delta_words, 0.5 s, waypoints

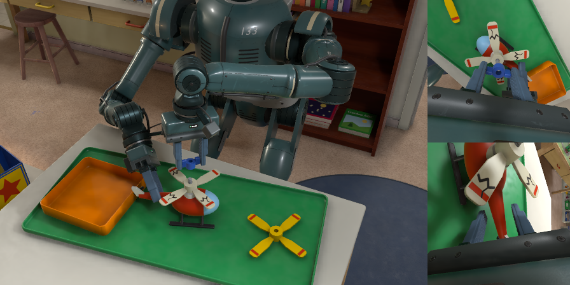R -153 788 761, 35 64 -68, -6 -71 -70, 46. L -68 665 747, -5 100 -6, -95 -7 -30, 42. Base. Camera 848, -2 64 77, 100 3 0

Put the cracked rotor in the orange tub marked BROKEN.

R left 17 up 70 away 35 tipaway 6 cw 16 tipright 14 L right 160 up 8 near 122 tipnear 28 tipleft 17 close 3 B500500500
